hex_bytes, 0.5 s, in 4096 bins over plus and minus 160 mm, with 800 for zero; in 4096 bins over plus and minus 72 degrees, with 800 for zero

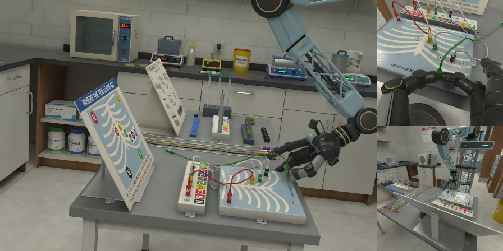R 342 445 1344, -78 61 -13, -18 -2 98, 3, tips 0 -16 158, 30 94 176, 0 11 161, -30 94 176. Camera 1298, 2 24 97, 100 -9 0

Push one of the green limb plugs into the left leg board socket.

8897FF7AF80180A800FFF80080C7F48008008008007F27F2800800800
